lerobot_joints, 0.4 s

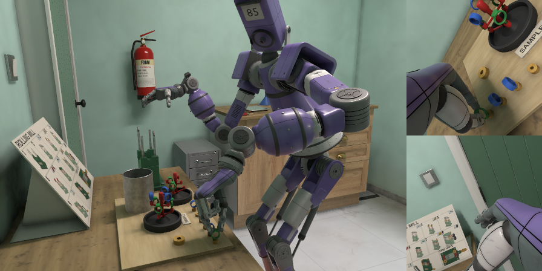R joints 47 5 25 130 40 -87 41, 528 -214 1079, 47 74 -49, 88 -45 16, 96, tips 15 -12 123, 21 106 124, 4 106 125, -13 107 122. L joints 51 75 -42 99 34 -53 30, 502 494 850, -1 41 -91, -100 -2 0, 2, tips 15 -33 124, 16 -57 126, 6 -44 68, -10 -41 60. Torso joints 426. Base. Camera 707 1115 1224, -28 -94 -22, -96 29 -3
{"right_j1.pos": 46.7, "right_j2.pos": 5.4, "right_j3.pos": 24.5, "right_j4.pos": 129.9, "right_j5.pos": 40.3, "right_j6.pos": -87.5, "right_j7.pos": 41.3, "right_grip.pos": 100, "right_thumb_x.pos": 15.0, "right_thumb_y.pos": -12.0, "right_thumb_z.pos": 123.1, "right_index_x.pos": 21.1, "right_index_y.pos": 105.7, "right_index_z.pos": 124.2, "right_middle_x.pos": 4.0, "right_middle_y.pos": 106.4, "right_middle_z.pos": 125.3, "right_ring_x.pos": -12.5, "right_ring_y.pos": 106.7, "right_ring_z.pos": 121.6, "left_j1.pos": 51.3, "left_j2.pos": 75.1, "left_j3.pos": -41.7, "left_j4.pos": 98.7, "left_j5.pos": 33.7, "left_j6.pos": -52.5, "left_j7.pos": 30.2, "left_grip.pos": 2, "left_thumb_x.pos": 14.9, "left_thumb_y.pos": -33.3, "left_thumb_z.pos": 124.4, "left_index_x.pos": 15.7, "left_index_y.pos": -57.1, "left_index_z.pos": 126.5, "left_middle_x.pos": 6.2, "left_middle_y.pos": -44.0, "left_middle_z.pos": 67.9, "left_ring_x.pos": -9.9, "left_ring_y.pos": -40.8, "left_ring_z.pos": 60.3, "t1.pos": 426.4, "forward.pos": 0.0, "left.pos": 0.0, "turn_left.pos": 0.0}

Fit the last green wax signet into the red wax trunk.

{"right_j1.pos": 46.7, "right_j2.pos": 5.4, "right_j3.pos": 24.5, "right_j4.pos": 129.9, "right_j5.pos": 40.3, "right_j6.pos": -87.5, "right_j7.pos": 41.3, "right_grip.pos": 100, "right_thumb_x.pos": 14.9, "right_thumb_y.pos": -12.0, "right_thumb_z.pos": 123.1, "right_index_x.pos": 21.1, "right_index_y.pos": 105.6, "right_index_z.pos": 124.2, "right_middle_x.pos": 3.9, "right_middle_y.pos": 106.3, "right_middle_z.pos": 125.3, "right_ring_x.pos": -12.6, "right_ring_y.pos": 106.7, "right_ring_z.pos": 121.6, "left_j1.pos": 53.1, "left_j2.pos": 77.7, "left_j3.pos": -40.4, "left_j4.pos": 101.7, "left_j5.pos": 37.6, "left_j6.pos": -54.9, "left_j7.pos": 27.8, "left_grip.pos": 0, "left_thumb_x.pos": 15.2, "left_thumb_y.pos": -38.5, "left_thumb_z.pos": 123.2, "left_index_x.pos": 16.3, "left_index_y.pos": -50.7, "left_index_z.pos": 124.7, "left_middle_x.pos": 6.1, "left_middle_y.pos": -43.9, "left_middle_z.pos": 67.5, "left_ring_x.pos": -9.9, "left_ring_y.pos": -41.1, "left_ring_z.pos": 60.3, "t1.pos": 426.4, "forward.pos": 0.0, "left.pos": -0.1, "turn_left.pos": 0.0}
